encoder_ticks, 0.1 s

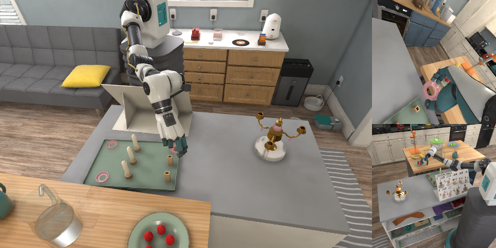R joints 49 43 53 22 -71 9, 539 -656 234, 0 0 -100, 82 -57 0, 48, tips 15 15 124, 24 78 126, 6 78 125, -10 43 56, -22 41 51. Torso joints 462. Base. Camera 822 -1069 798, -37 64 -68, 87 48 -3
2603,2537,2650,2299,1237,2151,48,15,15,124,24,78,126,6,78,125,-10,43,56,-22,41,51,462,0,0,2048

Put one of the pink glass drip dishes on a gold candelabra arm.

2603,2538,2650,2300,1237,2151,33,16,35,121,23,67,124,6,68,122,-10,44,55,-21,41,51,462,42,14,2074
